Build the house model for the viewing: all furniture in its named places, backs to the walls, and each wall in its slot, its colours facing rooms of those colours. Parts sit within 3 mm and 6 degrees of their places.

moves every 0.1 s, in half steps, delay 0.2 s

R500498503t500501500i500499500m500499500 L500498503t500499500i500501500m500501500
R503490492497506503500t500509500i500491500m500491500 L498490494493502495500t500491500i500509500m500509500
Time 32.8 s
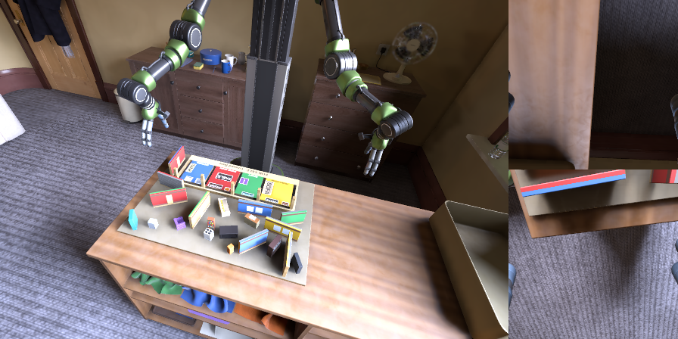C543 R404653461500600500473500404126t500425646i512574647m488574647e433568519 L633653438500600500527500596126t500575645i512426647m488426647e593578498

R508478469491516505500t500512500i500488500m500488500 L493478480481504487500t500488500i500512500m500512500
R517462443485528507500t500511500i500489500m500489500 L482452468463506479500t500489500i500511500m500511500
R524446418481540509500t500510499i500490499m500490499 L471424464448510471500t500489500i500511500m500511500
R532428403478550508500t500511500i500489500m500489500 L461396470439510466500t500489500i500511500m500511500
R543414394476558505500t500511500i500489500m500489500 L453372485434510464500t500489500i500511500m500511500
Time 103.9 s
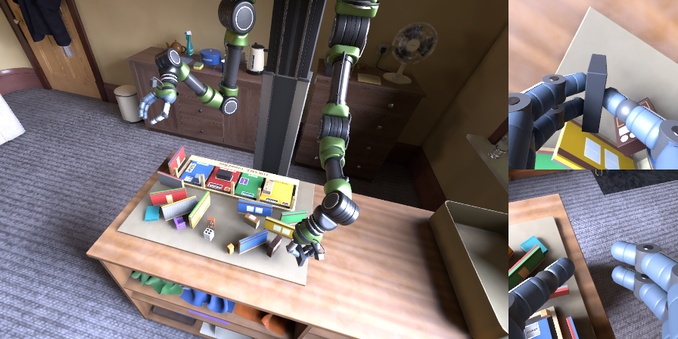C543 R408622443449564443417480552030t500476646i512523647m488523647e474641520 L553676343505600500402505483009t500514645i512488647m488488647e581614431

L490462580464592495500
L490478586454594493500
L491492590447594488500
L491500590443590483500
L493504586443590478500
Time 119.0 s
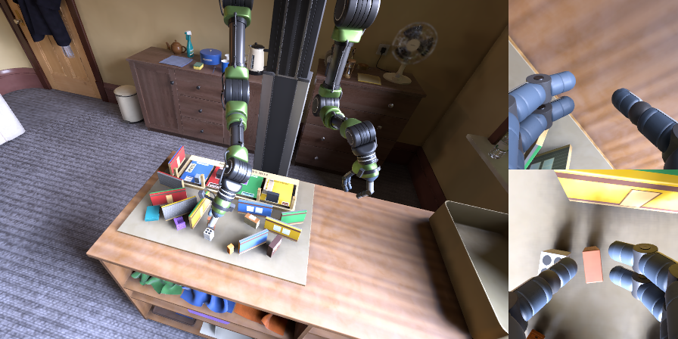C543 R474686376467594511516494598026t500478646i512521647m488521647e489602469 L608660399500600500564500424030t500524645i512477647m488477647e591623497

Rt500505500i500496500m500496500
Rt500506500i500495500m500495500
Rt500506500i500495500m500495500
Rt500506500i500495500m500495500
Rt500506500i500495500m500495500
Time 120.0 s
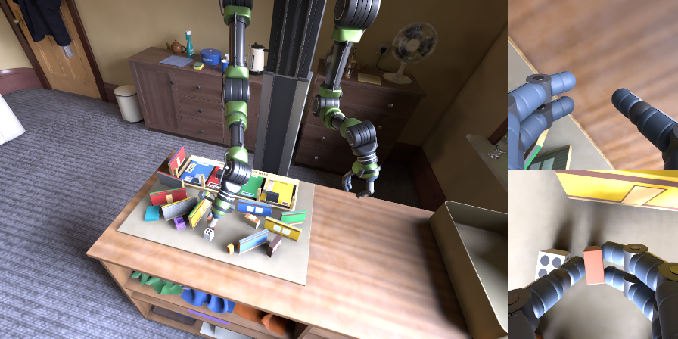C543 R474687376467594511516495599011t500486647i512514647m488514647e489602468 L608660400500600500564500424030t500524645i512477647m488477647e591623497

hold
R500488503
R500476503t500510496
R500464503
R498460504
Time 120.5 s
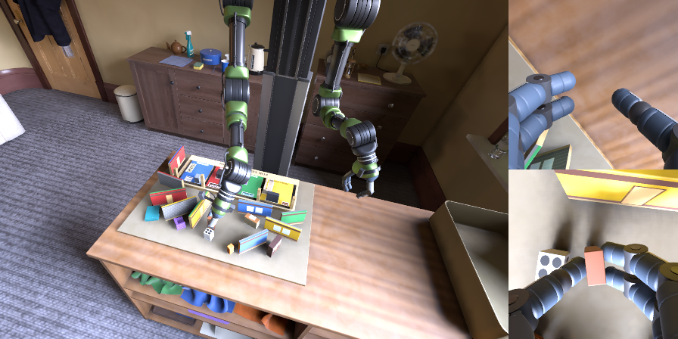C543 R474687376467594511516495599009t500488645i512514647m488514647e489602469 L608660399500600500564500424030t500524645i512477647m488477647e591623497

R500468503
hold
hold
hold
hold
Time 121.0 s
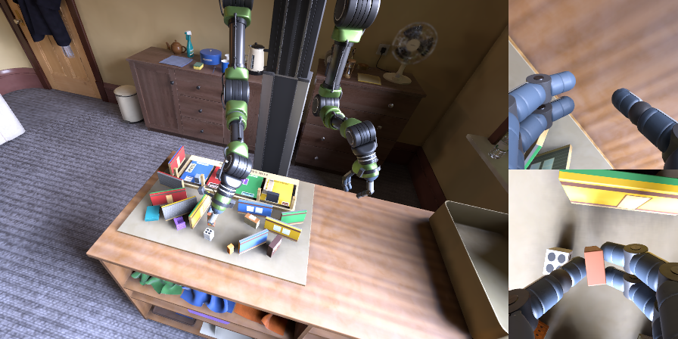C543 R474681377467594511516495599009t500488645i512514647m488514647e489604471 L608660400500600500564500424030t500524645i512477647m488477647e591623497

R497492503 L500494503
R497480503e500482497 L500482503e500484497
R498466504e500466497 L500468503e500468497
R500460503e500456494 L498460501e502458499
R500468503e500462494 L500468503e500466500
hold
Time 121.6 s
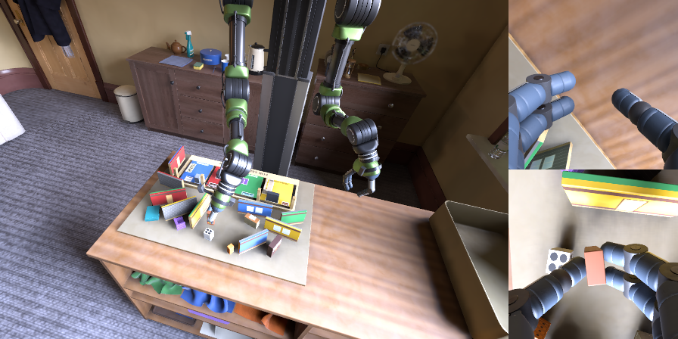C543 R474678377467594511516495599009t500488645i512514647m488514647e489603472 L608657399500600500564500424030t500524645i512477647m488477647e591621497

L500492503
L498496501
hold
hold
hold
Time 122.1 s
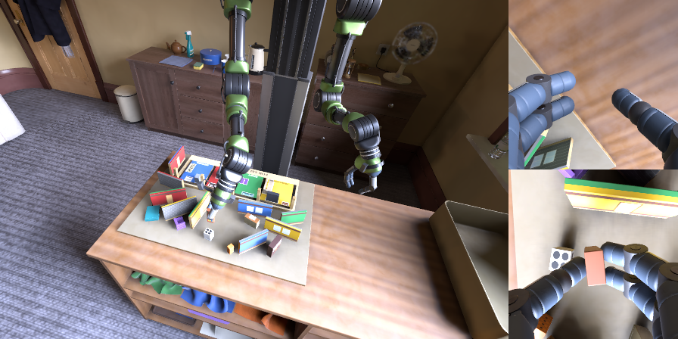C543 R474675377467594511516495599009t500488645i512514647m488514647e489598471 L608654399500600500564500424030t500524645i512477647m488477647e591617497

R504474505500506494500
R511450509498514486500m500490496
R529436518497534469500
R548440527496554453500
R566454536498572440500
R575468541500582433500
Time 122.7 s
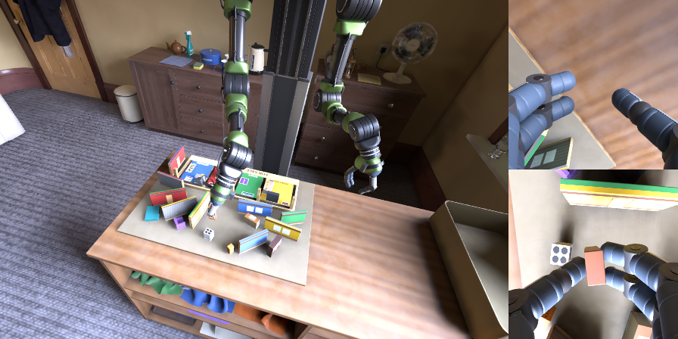C543 R476669377474596512523494597009t500488645i512514647m488514647e488600473 L608654399500600500564500424030t500524645i512477647m488477647e591617497

R576482542503586434500
R574490539504590435500
R568498539508592440500
R564498534512594444500
R563500536518596447500
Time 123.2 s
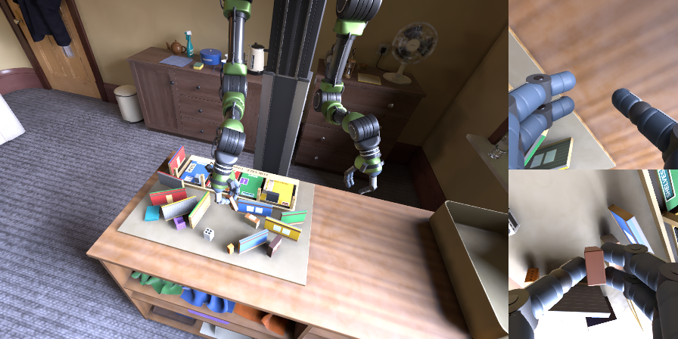C543 R491663385524596512564475573009t500488645i512514647m488514647e486603478 L608654399500600500564500424030t500524645i512477647m488477647e591617497

R561500534520598450500
R563502536526600454500
R564502537529600457500
R567500537532598461500
R568500539536598466500
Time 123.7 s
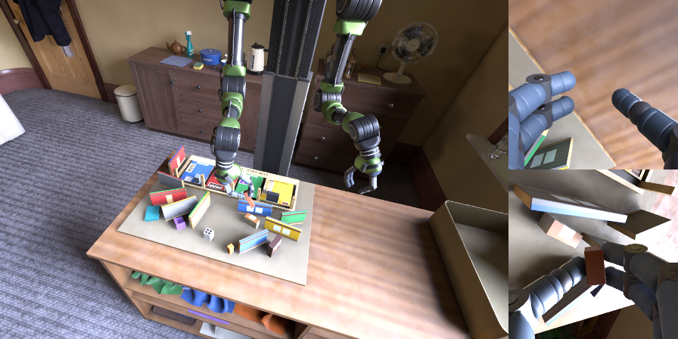C543 R506663391559580492580443517009t500488645i512514647m488514647e485607485 L608654399500600500564500424030t500524645i512477647m488477647e591617497

R570498537542598472500
R571500536547598475500
R571498536552596481500
R574498536556594485500
R582500540562592491500
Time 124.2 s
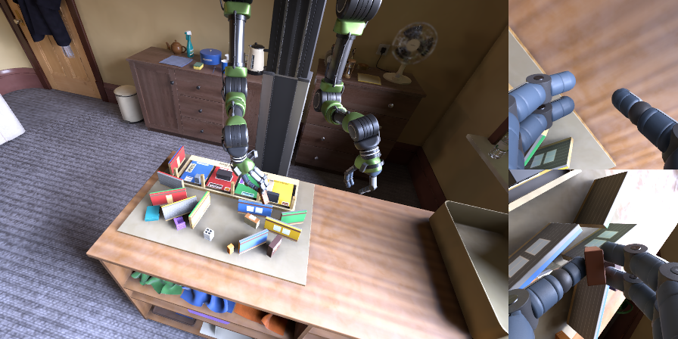C543 R520663398562571467553431451009t500488645i512514647m488514647e487610494 L608654400500600500564500424030t500524645i512477647m488477647e591617497

R591504543568588496500
R600512545574584502500
R603526545575578507500
R588556540565562510500
R563584530552546511500
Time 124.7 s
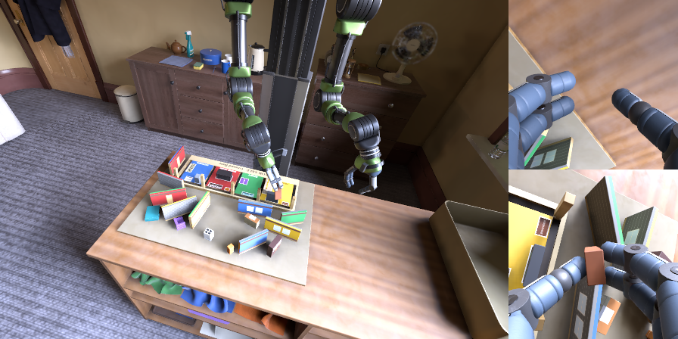C543 R537664405544583465502460408009t500488645i512514647m488514647e493610492 L608654400500600500564500424030t500524645i512477647m488477647e591617497

R534590518532526506500
R515578511
R502548506
R498524504500502500500
hold
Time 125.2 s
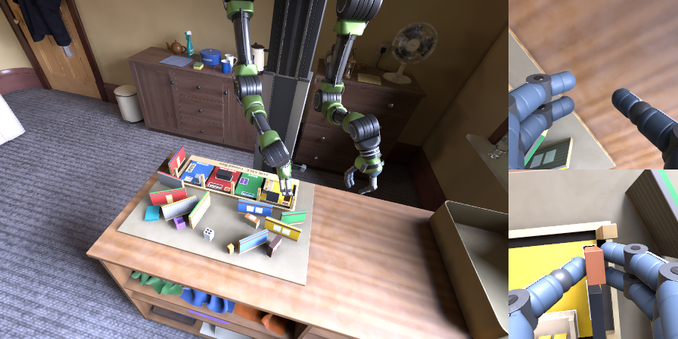C543 R549679411531594484474492404009t500488645i512514647m488514647e500604482 L608654399500600500564500424030t500524645i512477647m488477647e591617497

hold
hold
hold
R498502501
R496506501
R496508501
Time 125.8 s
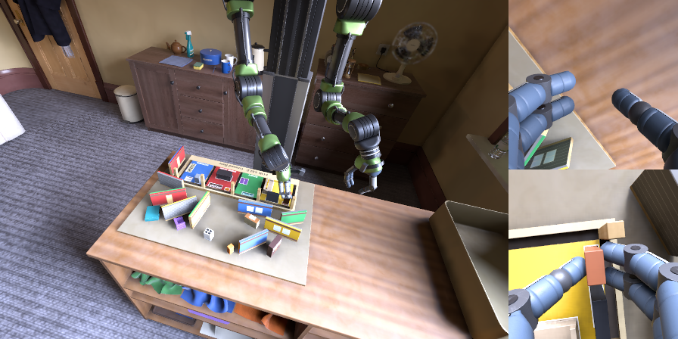C543 R549682411530594484473492404009t500488645i512514647m488514647e500603481 L608654400500600500564500424030t500524645i512477647m488477647e591617497

R496508501
R498508501t500509496i500491496
R500508503
R500506503
hold
